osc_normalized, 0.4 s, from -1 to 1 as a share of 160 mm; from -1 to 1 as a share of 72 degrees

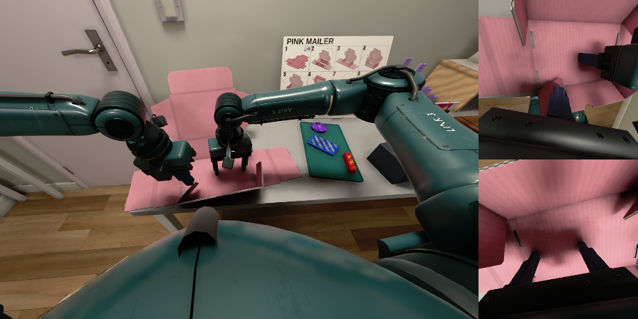R 411 -42 16, 1 3 -100, -5 100 3, 76. L 352 74 71, 1 -26 -97, -23 -94 25, 0. Base. Head -10 49. Camera 104 -14 419, 64 -12 -76, -18 -98 0

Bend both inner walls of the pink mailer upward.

[0.000, 0.000, 0.000, 0.000, 0.000, 0.000, -0.38, 0.035, 0.030, 0.192, -0.001, 0.013, 0.049, 1.00, 0.000, 0.000, 0.000, 0.000, 0.000]
